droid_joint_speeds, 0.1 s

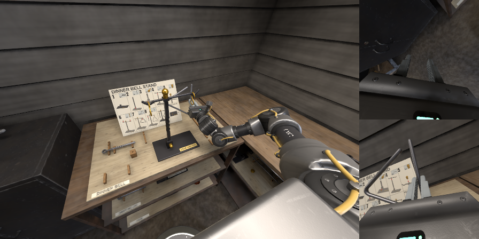R joints 68 50 -111 105 69 -44 -122, 675 -342 996, 99 -5 11, -3 -99 -14, 9. L joints 24 84 -77 130 -29 -60 48, 290 499 726, 35 29 -89, -77 -45 -45, 42. Torso joints 692. Base. Head -23 41. Camera 128 -33 1396, 69 -29 -66, -39 -92 0

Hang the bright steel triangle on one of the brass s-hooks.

[-0.60, -0.20, 0.77, 0.13, 0.14, 0.00, 0.03, 1.00, -0.01, -0.01, 0.00, -0.01, 0.02, 0.00, -0.02, 0.62, 0.004, 0.000, 0.000, 0.00, 0.00, 0.00]
